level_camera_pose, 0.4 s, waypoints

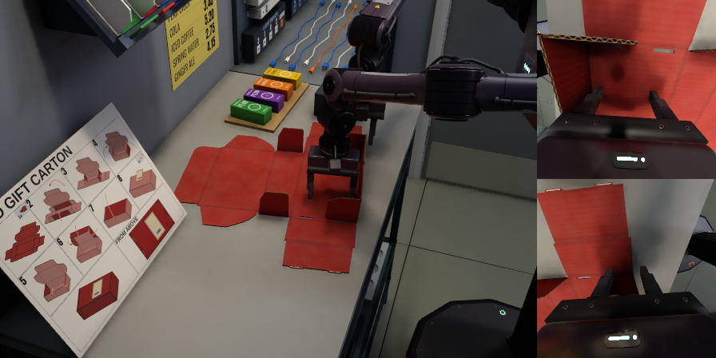R 225 844 1301, 0 100 0, 99 0 -17, 49. L 140 877 1110, 0 100 0, -99 0 17, 83. Base. Camera 891, 0 60 80, 100 1 0
R556711575500600500599500483049 L535719527500600500401500517083 B500500500

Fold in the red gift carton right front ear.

R547699576496600498590502458036 L535716530501600503401501517098
